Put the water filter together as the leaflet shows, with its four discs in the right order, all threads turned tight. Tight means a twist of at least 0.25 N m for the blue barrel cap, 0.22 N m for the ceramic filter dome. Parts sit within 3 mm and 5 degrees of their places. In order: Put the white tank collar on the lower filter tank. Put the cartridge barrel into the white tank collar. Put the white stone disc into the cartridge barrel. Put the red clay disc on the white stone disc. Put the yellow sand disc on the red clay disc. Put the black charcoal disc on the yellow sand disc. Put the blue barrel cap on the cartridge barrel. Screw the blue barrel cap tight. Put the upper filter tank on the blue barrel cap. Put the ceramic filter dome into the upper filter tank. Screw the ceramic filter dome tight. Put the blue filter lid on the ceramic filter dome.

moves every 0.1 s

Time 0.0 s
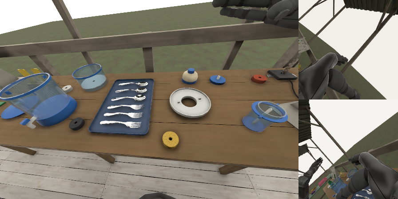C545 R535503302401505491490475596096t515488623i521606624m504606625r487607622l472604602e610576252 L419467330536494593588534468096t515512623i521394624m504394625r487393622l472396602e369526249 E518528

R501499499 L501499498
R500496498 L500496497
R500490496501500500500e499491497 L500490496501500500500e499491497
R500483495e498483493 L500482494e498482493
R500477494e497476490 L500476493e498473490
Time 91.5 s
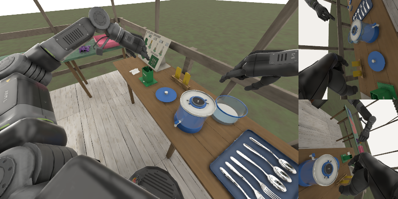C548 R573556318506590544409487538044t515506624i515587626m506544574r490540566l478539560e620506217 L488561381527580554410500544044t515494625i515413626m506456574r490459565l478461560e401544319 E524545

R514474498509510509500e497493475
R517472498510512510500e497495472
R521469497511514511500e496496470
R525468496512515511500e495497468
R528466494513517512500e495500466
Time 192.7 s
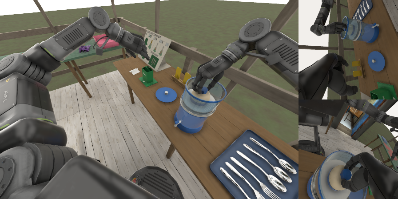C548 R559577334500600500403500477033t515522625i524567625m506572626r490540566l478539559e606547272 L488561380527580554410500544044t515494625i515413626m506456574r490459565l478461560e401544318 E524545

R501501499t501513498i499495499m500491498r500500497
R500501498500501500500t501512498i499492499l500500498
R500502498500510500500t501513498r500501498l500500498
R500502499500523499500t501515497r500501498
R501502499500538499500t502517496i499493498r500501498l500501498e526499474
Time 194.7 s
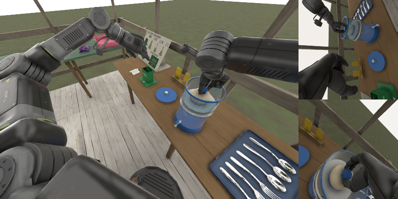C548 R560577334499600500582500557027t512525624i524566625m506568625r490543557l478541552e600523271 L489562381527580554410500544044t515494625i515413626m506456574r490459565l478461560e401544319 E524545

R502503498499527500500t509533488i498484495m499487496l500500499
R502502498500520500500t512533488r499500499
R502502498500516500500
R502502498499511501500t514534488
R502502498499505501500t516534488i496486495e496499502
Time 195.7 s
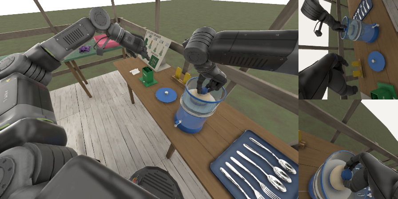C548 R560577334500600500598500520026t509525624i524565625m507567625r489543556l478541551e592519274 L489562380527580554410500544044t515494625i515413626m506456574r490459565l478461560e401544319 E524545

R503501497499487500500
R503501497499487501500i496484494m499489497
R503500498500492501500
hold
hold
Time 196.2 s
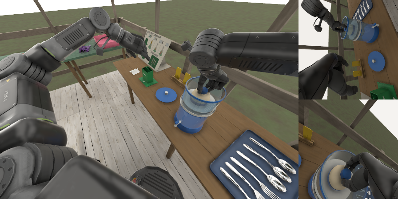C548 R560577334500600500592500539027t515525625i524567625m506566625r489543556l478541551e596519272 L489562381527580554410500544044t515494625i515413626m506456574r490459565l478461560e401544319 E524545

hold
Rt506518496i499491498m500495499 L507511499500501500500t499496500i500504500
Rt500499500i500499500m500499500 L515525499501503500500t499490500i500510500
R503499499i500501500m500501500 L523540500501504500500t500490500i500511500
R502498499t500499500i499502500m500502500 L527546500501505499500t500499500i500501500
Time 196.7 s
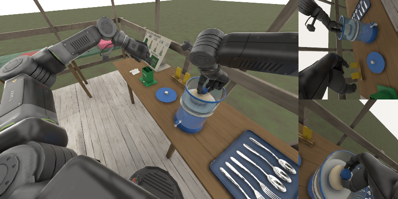C548 R561577334500600500592500538030t515521625i524567625m506566625r489543556l478541551e596519271 L494571381529579554412500547032t515486625i515422626m506456574r490459565l478461560e403547320 E524545

Rt501500500i500503500m500503500 L529550500501506499500t501494499i501506499m500500499r500500499l501499499
R501497498500498500500t501499500i500503500m500503500 L528550500501505499500t500499500i500502500m500500501r500501501l501500500e516517511
R501497498500487500500t501494499i500508500m500508500r500499502l500500502 L527550500501505499500t500497500m500500501e516517510
R500497499500474500500i500506500r500498506l500499503 L528550499501505499500t500497500i500504500m500501500r500500501e521519512
R500499499500461500500t500497499l501498506 L528549500502505500500t500499500i500500499m499500500e524523512
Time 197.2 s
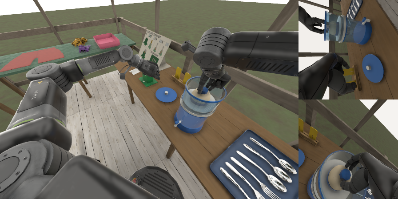C548 R561576333500600499585500553044t516516624i524575625m506574625r490541559l478541553e600519269 L508597381535578552416501555026t515483625i515425626m506457574r490460566l479461560e411556326 E524545

R501499498500452500500t499500500 L528549500502505500500i500499500m500499500e524523510
R501500497500447501500t499502500r500500502l500500503e538513469 L528550500502506499500m500499500e526526509
R500499498501445501500r500500502l500500502 L527549500501505499500
R500498499501446501500t500501500 L524542502501504499500
R500498499501448501500r500500502 L519534505501503500500
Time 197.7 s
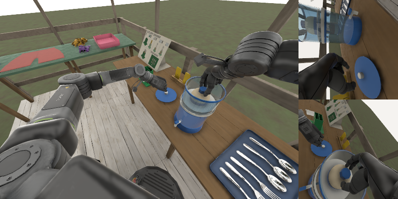C548 R560576333500600499512501599044t515517624i524576625m506576625r490540564l478539558e616526255 L521621382540577550422500562027t515482625i515424626m506456574r490460566l479461560e424569330 E524545

R500499499500449501500r500500502l501500501e517523487 L515526507
R501499499500451501500 L512521509
R500499499501455501500 L507513507
R500499500501462501500 L503505503
R500491499501473500500
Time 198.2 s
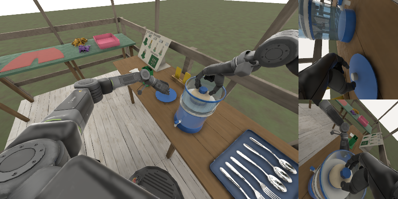C548 R560576333500600500436501577044t515517624i524576625m506576625r490540566l479539559e621537253 L526631386540577550422500563027t515482625i515424626m506456574r490460566l479461560e432575331 E524545

R499478499500487500500
R505468495501497499500e498485497
R514465491502500498500
R528474484505500496500
R539489479506501494500
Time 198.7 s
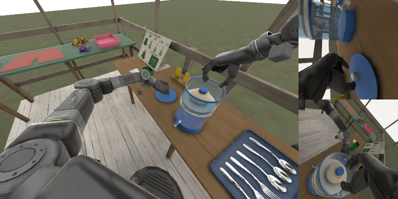C548 R566563331503600503428500569044t515517624i524576625m506576625r490541566l479539559e623534249 L527631386540577550422500563027t515482625i515424626m506456574r490460566l479461560e433575331 E524545

R546500475507501493500
R547504474507501492500e519506457
R547505472508500492500
R545505472508500492500
R544506471508500492500
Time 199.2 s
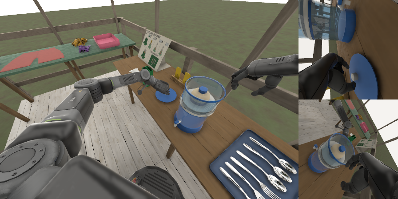C548 R590565318516597517429500570044t515517624i524576625m506576625r490541566l479539559e632538227 L526631386540577550422500563027t515482625i515424626m506456574r490460566l479461560e432575331 E524545

R544508471507501492500
R543511470507501492500
R542511470507501492500
R541512470507500492500
R541512469507500492500
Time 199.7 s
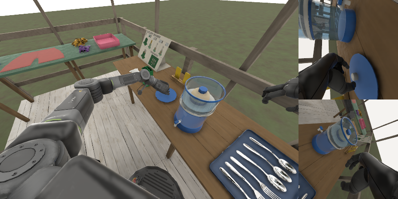C548 R613570304530591529429500571044t515517624i524576625m506576625r490541566l479539559e634546203 L526631386540577550422500563027t515482625i515424626m506456574r490460566l479461560e432575331 E524545

R541512470508501493500
R540511470508501493500
R534510474506501493500
R526507480504500494500
R516504488503500497500
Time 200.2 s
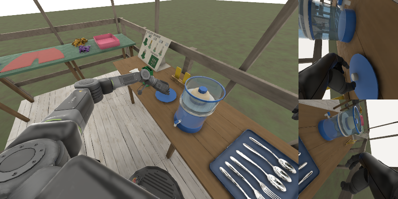C548 R632576292540583539430500571044t515517624i524576625m506576625r490541566l479539559e630552183 L526631386540577550422500563027t515482625i515424626m506456574r490460566l479461560e433575332 E524545

hold
hold
hold
hold
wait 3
R498498500
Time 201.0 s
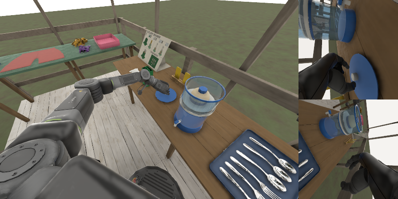C548 R634576290541582540430500571044t515517624i524576625m506576625r490541566l479539559e629552181 L526631386540577550422500563027t515482625i515424626m506456574r490460566l479461560e433575332 E524545

hold
hold
L499500500
L502505504500500499500
L506511508
L508513509
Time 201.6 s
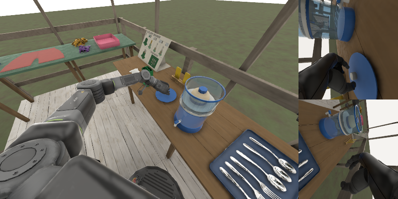C548 R633576291541582540430500571044t515517624i524576625m506576625r490541566l479539559e630552181 L527633388541577550422500563027t515482625i515424626m506456574r490460566l479461560e435577332 E524545

L506511508
L503506504
hold
hold
hold
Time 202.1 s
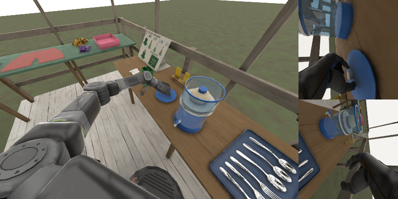C548 R633576291541582540430500571044t515517624i524576625m506576625r490541566l479539559e629552181 L530637390541577550422500563027t515482625i515424626m506456574r490460566l479461560e440579332 E524545

Lt500494500i500506500
L499499500t500488500i500512500
Lt500488500i500513500
Lt500497500i500504500
Lt501494498i501507498m500500499r500500499l500500499
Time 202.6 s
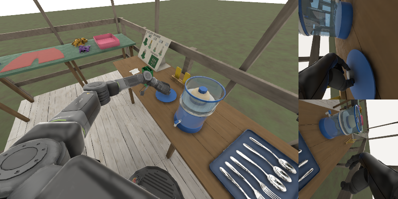C548 R633576291541582540430500571044t515517624i524576625m506576625r490541566l479539559e629552181 L530637390541577550422500563012t515473625i515434626m506456574r490460566l479461560e440579332 E524545

Lt501488496i502513496m500500497r500500497l500500498
Lt501482495i502517494l501500497
Lm500500497r500500497
L497492498m500500497r500500497l501499497e495493501
L494478494m500500497r500500497e487485503
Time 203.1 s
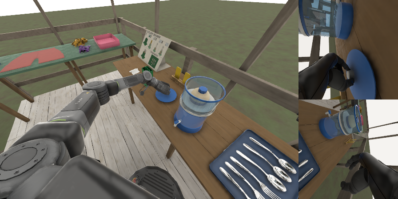C548 R633576291541582540430500571044t515517624i524576625m506576625r490541566l479539559e629552181 L529635390541577550422500563010t515471624i515436625m506456569r490460562l480461556e439579332 E524545

L494463491m500500497r500500497l500500498e480478503
L497452487500501500500m500500497r500500497l500500498e480474503
L500446486e484471503
L504443487m500500497r500499498l500499498e489470503
L506444487500501500500e494470503
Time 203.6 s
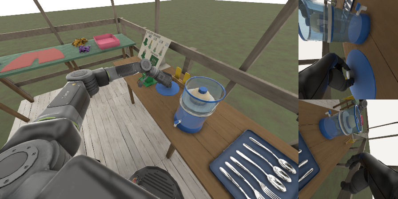C548 R633576291541582540430500571044t515517624i524576625m506576625r490541566l479539559e630552181 L530610384541576550423500564010t515471624i515436625m506456565r491459558l479460553e431565333 E524545

L506444487m500500497r499499498e496471502
L506443487m500499498l500499499e497472501
L506442487500501499500e499472501
L506443487r500498499l500499499e502473501
L506443488499501500500e504473500
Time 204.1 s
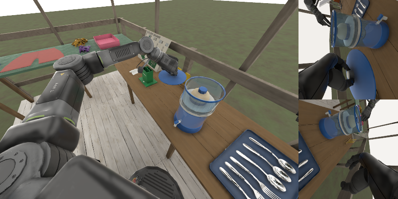C548 R633577291541582540430500571044t515517624i524576625m506576625r490541566l479539559e630552181 L533582378542576549424500565010t515471624i515436625m506455563r490458556l478459551e429551334 E524545

L506444487499501500500e506474500
L506444487500502500500e507472499
L508444485
L510446481
L514453473500501500500
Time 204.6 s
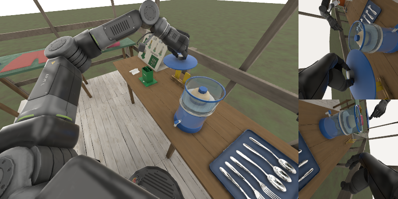C548 R633576291541582540430500571044t515517624i524576625m506576625r490541566l479539559e630552181 L538555369543576548425500566010t515471624i515436625m506455563r490457556l478458551e433537333 E524545

L519465464
L523482456500501500500e509482497
L525498453500501499500e509486498
L526510452e510491499
L525516452500501500500e513494500
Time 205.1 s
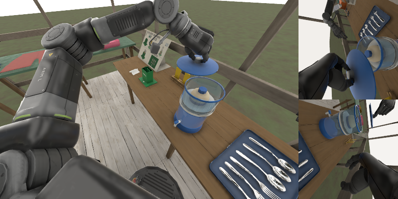C548 R633576291541582540430500571044t515517624i524576625m506576625r490541566l479539559e629552181 L551551348544576548426500567010t515471624i515436625m506455563r490457556l478458551e438529333 E524545

L523520456500502500500e515494500
L520520462e514495500
L513523473e510500501
L506524485e505505502
L501519495e503506502
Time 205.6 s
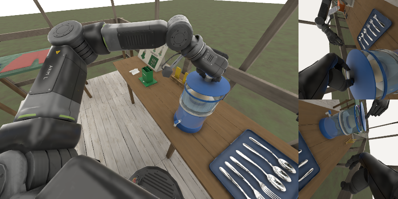C548 R633576291541582540430500571044t515517624i524576625m506576625r490541566l479539559e629552181 L559563333544576547427500569010t515471624i515436625m506455563r490457556l478458551e444528333 E524545

L499510499e501503501
hold
hold
hold
L499502500
L499506501499500501500
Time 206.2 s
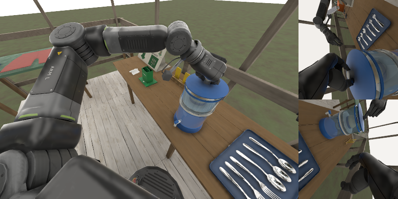C548 R633576291541582540430500571044t515517624i524576625m506576625r490541566l479539559e629552181 L559564333544576547427500569010t515471624i515436625m506455563r490457556l478458551e444529333 E524545

L498508501
L498507501
L498506500
L499505499
L499503499
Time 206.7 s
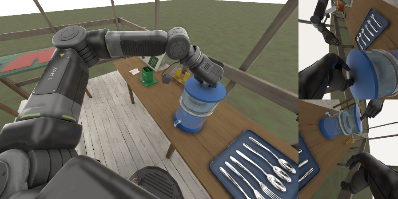C548 R633576291541582540430500571044t515517624i524576625m506576625r490541566l479539559e629552181 L559569334544577546427500569010t515471624i515437625m506455563r490457556l478458551e444531334 E524545

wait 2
Lt501491498i501508498
L499499500t501500500i500501500
L499498500t500501500i500499500
L499495500t500502500i500499500
L497483500t500502500i500498500
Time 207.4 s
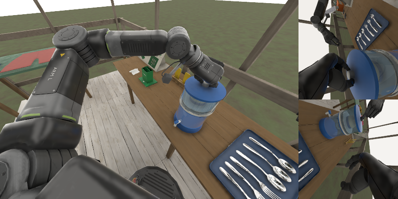C548 R633576291541582540430500571044t515517624i524576625m506576625r490541566l479539559e629552181 L559568334544577546427500569014t515473624i515434625m506455563r490457556l478458551e444531334 E524545

L493471502t500502500i500498500e496485495
L478471509500496500500t500508500i500492500m500502503r500501504l500500502e481487494
L461481516500493501500t500513500i500486500m500502507l500501503e465493493
L449492520499491501500t500517500i500483500m500502508r500503504l501502506
L446500520498490500500t500513500i500487500m500500506r500501505
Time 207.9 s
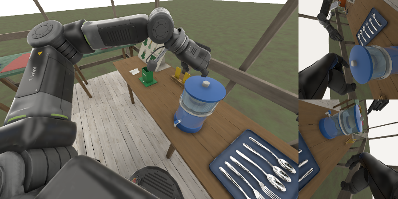C548 R633576291541582540430500571044t515517624i524576625m506576625r490541566l479539559e629552181 L543558340539578549421500561036t515489624i515418625m506457570r490460561l479460556e432527331 E524545

L446507518498490501500m500499505r500501505l500500503
L446511516499490501500i500497500r500500504l500500502e454511485
L446513515499490501500m500500502l500500502e455512482
L446514514498490501500e454514479
L445515514498490501500r500500501e457516477
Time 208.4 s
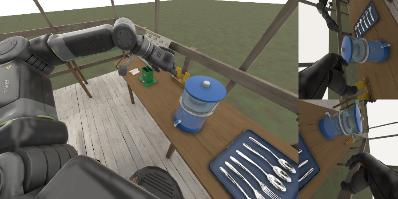C548 R633576291541582540430500571044t515517624i524576625m506576625r490541566l479539559e630552181 L518564347530579553412501548044t515494624i515413625m506456574r490460565l478460559e408534323 E524545

L446516513498491501500l500501501e460517475
L446516514499491501500e462519473
L446515514499490501500e465519471
L447515513498490501500e468518470
L450515512498491501500
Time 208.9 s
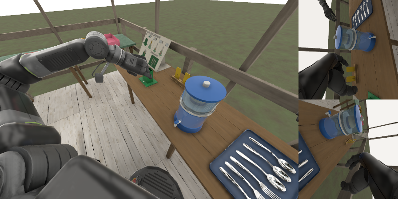C548 R634576291541582540430500571044t515517624i524576625m506576625r490541566l479539559e630552181 L488573355519581555405501531044t515494624i515413625m506457574r490460566l478461560e389544308 E524545

L459512511499493501500
L469509508499494501500
L483504505
hold
hold
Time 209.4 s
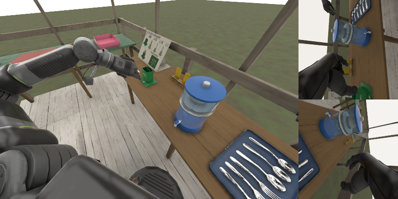C548 R634576291541582540430500571044t515517624i524576625m506576625r490541566l479539559e630552181 L477576358515582555403501525044t515494624i515413625m506457574r490460566l478461560e383548300 E524545

hold
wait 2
L501500501
hold
L501500501
hold
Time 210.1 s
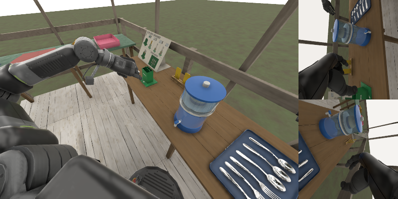C548 R634576291541582540430500571044t515517624i524576625m506576625r490541566l479539559e630552181 L478576358515582555403500525044t515494624i515413625m506457574r490460566l478461560e383548301 E524545

hold
hold
hold
hold
hold
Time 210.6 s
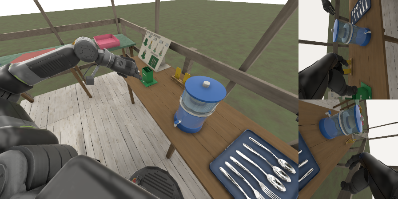C548 R634576291541582540430500571044t515517624i524576625m506576625r490541566l479539559e630552181 L478576358515582555403500525044t515494624i515413625m506457574r490460566l478461560e383548301 E524545

hold
hold
hold
hold
hold
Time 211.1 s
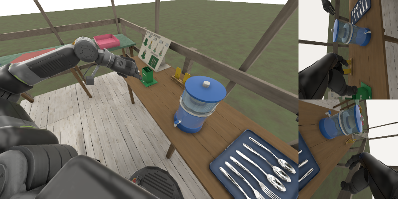C548 R634576291541582540430500571044t515517624i524576625m506576625r490541566l479539559e630552181 L478576358515582555403500525044t515494624i515413625m506457574r490460566l478461560e383548301 E524545

done
